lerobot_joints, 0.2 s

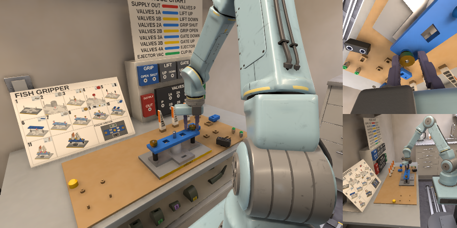R joints 48 29 28 122 -34 40 -158, 434 -183 104, 0 0 -100, 58 82 0, 31. Torso joints 516. Base. Camera -29 252 410, 76 -53 -37, -59 -80 -6
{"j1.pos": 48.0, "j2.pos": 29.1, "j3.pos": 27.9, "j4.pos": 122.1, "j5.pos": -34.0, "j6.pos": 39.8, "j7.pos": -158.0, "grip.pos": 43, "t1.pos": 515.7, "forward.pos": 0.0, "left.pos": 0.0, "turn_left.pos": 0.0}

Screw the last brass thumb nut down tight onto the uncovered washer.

{"j1.pos": 45.7, "j2.pos": 28.4, "j3.pos": 24.9, "j4.pos": 122.6, "j5.pos": -31.0, "j6.pos": 38.8, "j7.pos": -147.8, "grip.pos": 31, "t1.pos": 515.7, "forward.pos": 0.0, "left.pos": -0.1, "turn_left.pos": 0.0}
